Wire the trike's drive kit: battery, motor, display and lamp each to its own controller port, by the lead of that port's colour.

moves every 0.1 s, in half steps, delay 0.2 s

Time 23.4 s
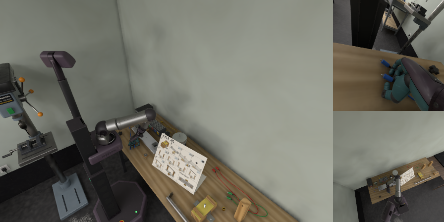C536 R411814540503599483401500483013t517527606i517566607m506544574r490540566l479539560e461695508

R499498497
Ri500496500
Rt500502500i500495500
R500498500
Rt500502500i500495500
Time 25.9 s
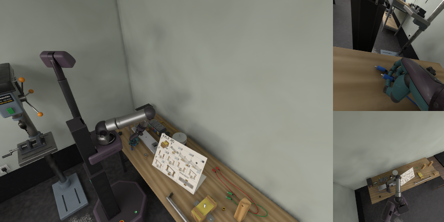C536 R411808541504598483402501482000t518536606i518557608m506544563r490542556l478542551e460691507

R498482517497468474500
R500488518497466470500
R502492519498464468500
R503492517501464467500
R503494517503462468500
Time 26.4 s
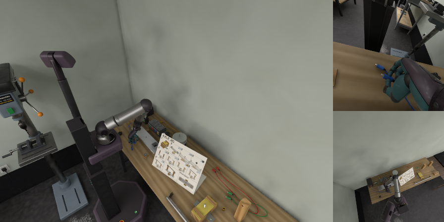C536 R412803544524596484408516463000t518536606i518557608m506545562r490543556l478542551e453681519

R502492514502462470500
R503494513501462471500
R505492512501462471500
R507492508501462471500
R507492508503462472500
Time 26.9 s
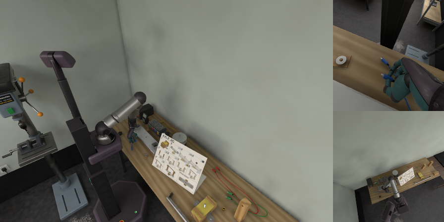C536 R414802548547588494427535442000t518536606i518557608m506545562r490543556l478542551e441674534

R508492506502462474500
R509492504501460476500
R512490504500460478500
R512490504499458479500
R512488504497458483500
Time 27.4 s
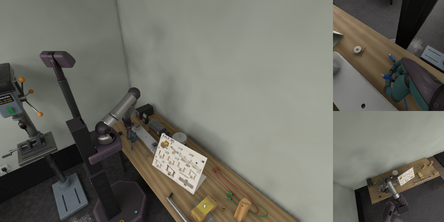C536 R416801550561579508450546427000t518536606i518557608m506545562r490543556l478542551e429670546

R512488504496456487500
R512486504495456488500
R513486504492456489500
R511486505491456491500
R511486505488458492500
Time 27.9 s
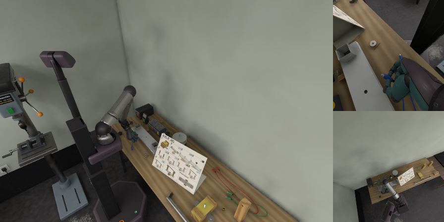C536 R419798552564571527483548414000t518536606i518557608m506545562r490543556l478542551e420668551

R512486504490460493500
R508488502492468494500
R506492501493478496500
R503494499496488498500
hold
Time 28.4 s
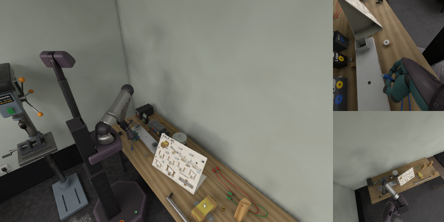C536 R421795554559570540510543410000t518536606i518557608m506545562r490543556l478542551e415667553

hold
hold
R503500499497498501500
R506500501493492501500
R513500502483486503500
R518500504475478505500
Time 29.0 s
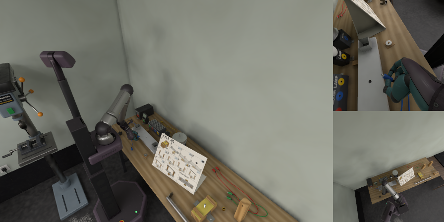C536 R421795554557571541513541410000t518536606i518557608m506545562r490543556l478542551e414666554

R521498506468474506500
R524500510463470506500
R526500511462470505500
R529502514462470505500
R538504523461472507500
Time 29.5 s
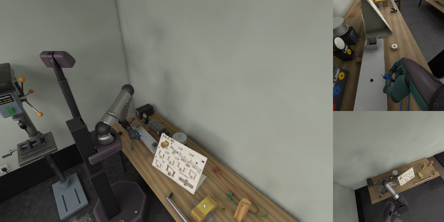C536 R425795555550579536526526407000t518536606i518557608m506545562r490543556l478542551e416667553

R546506534460472509500
R558510549462474510500
R569514564461474512500
R579520575462476514500
R586524583461478516500
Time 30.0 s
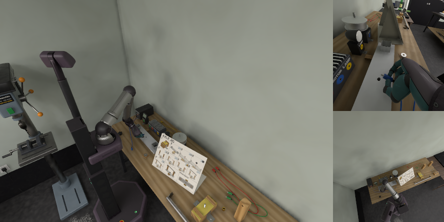C536 R431797560540589522542504409000t518536606i518557608m506545562r490543556l478542551e419670553

R581530574466482514500
R571532560473484513500
R552528539481488511500
R536522522489492508500
hold
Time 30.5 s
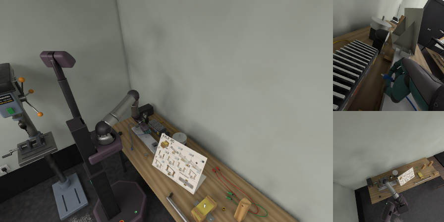C536 R448803576528596501557485419000t518536606i518557608m506545562r490543556l478542551e425681554

hold
R503500499500498500500
hold
hold
hold
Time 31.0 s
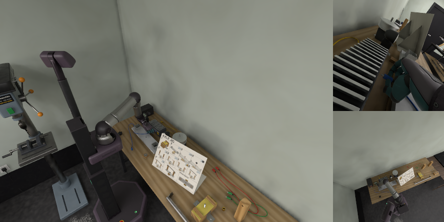C536 R452806579524597497560483422000t518536606i518557608m506545562r490543556l478542551e426686555

R504500502501502498500
R508502506501504498500
R512504508
R513504506
R511504501
R508504497
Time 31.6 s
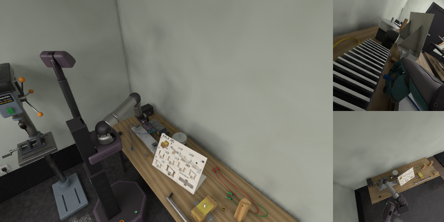C536 R454806580525597497559482421000t518536606i518557608m506545562r490543556l478542551e427687555

R503498499
R500492504
R496486507
R496486507
R497490505
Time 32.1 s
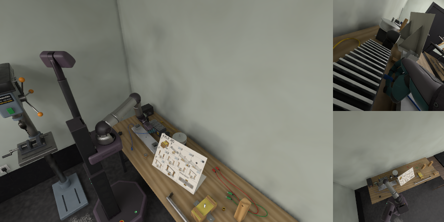C536 R454806580525597497559482421000t517536606i518557608m506545562r490543556l478542551e427688555

R498496504
R502500501
R504504500i505477483
R507504504
R508504506
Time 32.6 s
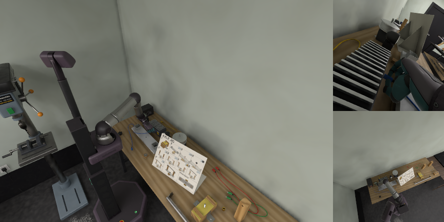C536 R454805581525597497559482421000t518536606i518558608m506545562r490543556l478542551e427687555

R507502513
R507500517
R507500521
R508502524
R512504521
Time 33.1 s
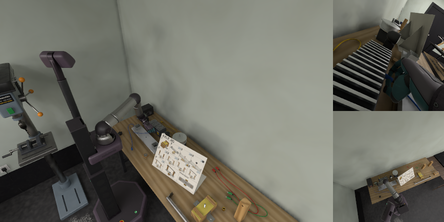C536 R455806581525597497558482421000t518536605i518558608m506545562r490543556l478542551e427688555

R517506520
R521502517
R521496515
R520492519
R515492523
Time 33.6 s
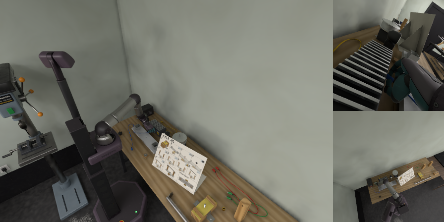C536 R455807582525597497558482421000t516537605i518559608m506545562r490543556l478542551e427690556

R512496526
R505502521
R503502513
R499500502
R496500494
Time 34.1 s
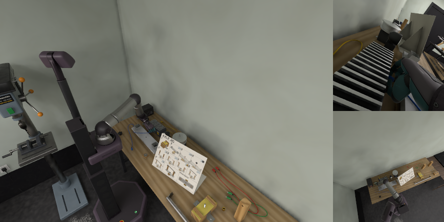C536 R456806583526597497558482421000t515538605i518559608m506545562r490543556l478542551e427689556

R494500490
R494498490
hold
hold
hold
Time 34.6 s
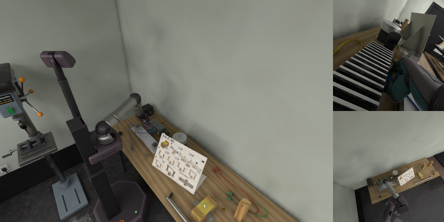C536 R456806582525597498559483421000t518537605i519558608m506545562r490543556l478542551e427688555

R497500496t502517490i504482489
R496500498t500506497i501493497
Rt500499500i500501500
Rt500497501i500503500
Rt500495501i500504499
Rt500493501i500506499m500499505r500500503l500500503
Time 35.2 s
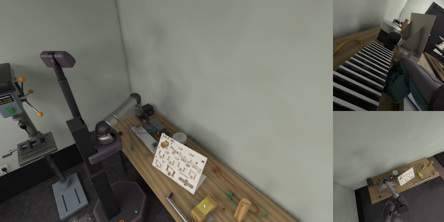C536 R456806582525597497559483421002t517535606i518559609m506545562r490543556l478542551e427688555

Rt500495500i499505499m500499506r500499504l500499503
Rt500498500i499502500m500500506r500498507l501498506
R499494497m500500506r500499504l501499503
R496486498i500499500m500500506r500501503l500500503
R493472496502502501500r500500502l500500502
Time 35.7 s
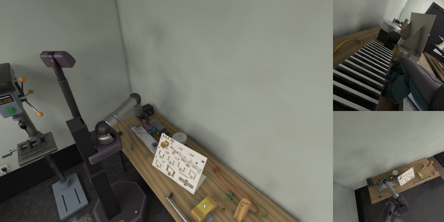C536 R455806582525597497559482421012t517528606i517566608m506544568r490541561l478540555e427688555

R487456494503504499500r500500502
R483450485506508496500
R479452471513516493500r500499501l501500501
R477462457519524489500
R478472446523530485500r500499501l500499501
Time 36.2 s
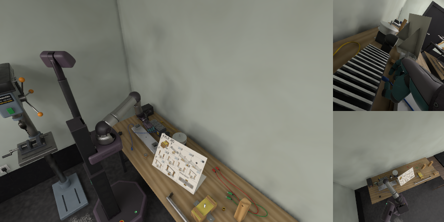C536 R454800581526597498557483420011t518529606i517566608m506544574r490541565l478540558e427683554

R477480439525534481500
R475484438526536479500
R475484438525538481500
R474486440523540480500
R475486443521540481500
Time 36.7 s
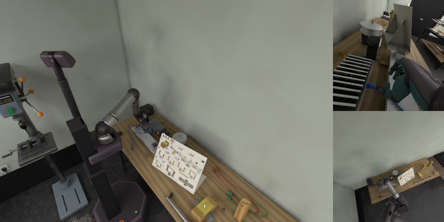C536 R450795573535594506541491409011t518529606i517566608m506544574r490540566l478539560e426674550

R474490449518542482500
R476490454516542486500
R475492456513544488500
R478494460511546492500
R476496463512546495500
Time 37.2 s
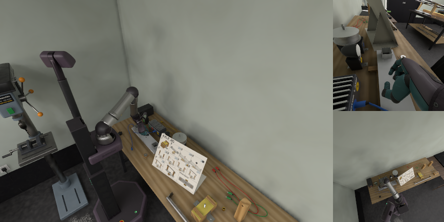C536 R445792562549587508514502401011t518529606i517566608m506544574r490540566l478539560e425670549

R476498468510548498500
R476500472510548503500
R474502476509548504500
R469506478509548509500
R463508479508546511500
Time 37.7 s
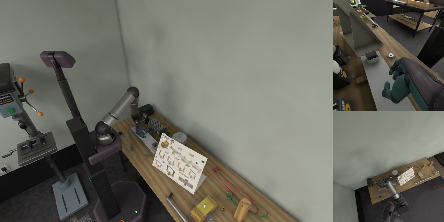C536 R441791554555584498482510402011t518529606i517566608m506544574r490540566l478539560e427669546

R459512479509546513500
R455514478509546513500e528506476
R451516478510546516500e531510473
R445518475509546518500e532510471
R441520475509546518500
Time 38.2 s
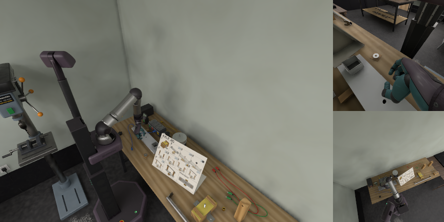C536 R433793549545588485447513416011t518529606i517566608m506544574r490540566l478539560e433669541

R437522473510546521500
R433524473512546521500e555528447
R431526472512546521500e564536436
R428526469514544521500e570546423
R435528474514544521500e567550420
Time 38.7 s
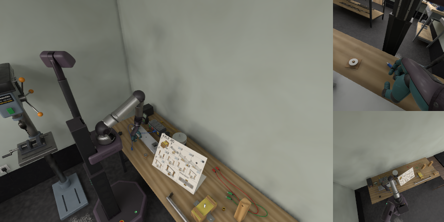C536 R420798544528594479422509438011t518529606i517566608m506544574r490540566l478539560e440672534

R444532479514540521500e562558421
R460530487512532517500e551556434
R477520493
hold
R495502497502504501500
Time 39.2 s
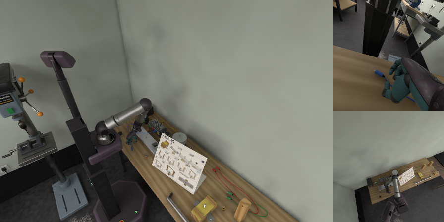C536 R407805540509598482407502464011t518529606i517566608m506544574r490540566l478539560e453682520

hold
R499500497
R500500496t500498500i500501500
R500508487
R498516477499502502500
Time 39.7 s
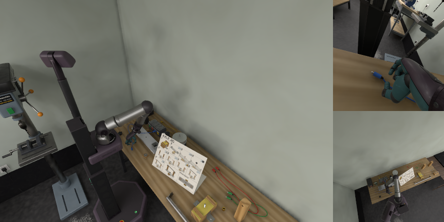C536 R405806540506598484405501468011t518529606i517566608m506544574r490540566l478539560e455684517

R497526465499504502500
R497534461
R500536464502504501500
R500532473
R501526485
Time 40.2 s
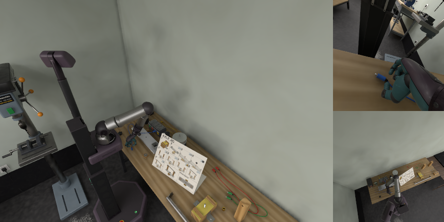C536 R405809535505598483405500469013t518527606i517567608m506544574r490540566l478539560e456687515

R502518492
R499510497
hold
Ri500501500
hold
